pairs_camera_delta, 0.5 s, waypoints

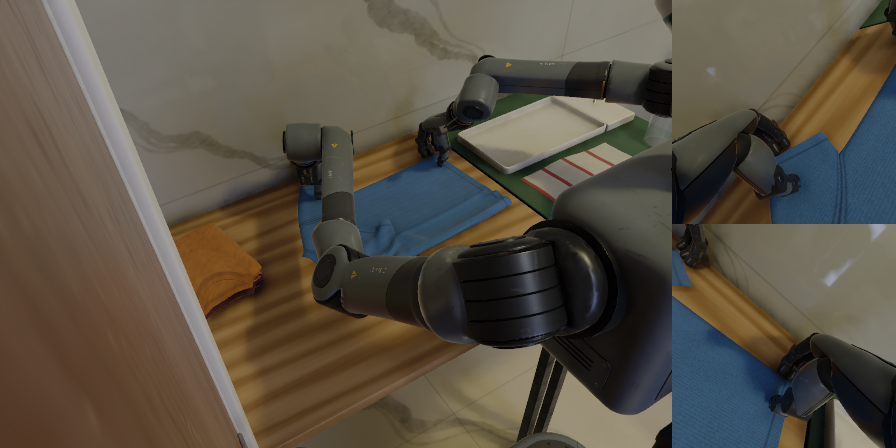R 234 -163 1277, 8 73 68, -53 -54 65, 32, tips 17 22 124, 26 71 124, 6 70 125, -15 70 121. L -44 -88 1235, 10 73 67, 14 66 -74, 41, tips 17 -17 123, 26 -75 125, 6 -75 125, -15 -76 121. Base. Camera 766, -10 -74 -66

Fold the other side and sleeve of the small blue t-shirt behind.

R: position x=+1 y=+1 z=+2 rotation rx=-0.1 ry=+0.2 rz=-0.4 grip=-16 thumb thumb_x=+0 thumb_y=+9 thumb_z=+0 index index_x=+0 index_y=-8 index_z=+1 middle middle_x=+0 middle_y=-10 middle_z=+0 ring ring_x=+0 ring_y=-10 ring_z=+0 | L: position x=-2 y=+3 z=+0 rotation rx=-0.1 ry=-0.3 rz=-0.1 grip=-15 thumb thumb_x=+0 thumb_y=-7 thumb_z=+0 index index_x=+0 index_y=+9 index_z=+0 middle middle_x=+0 middle_y=+10 middle_z=+0 ring ring_x=+0 ring_y=+10 ring_z=+0 | base forward=+0 left=+0 turn_left=+0.0
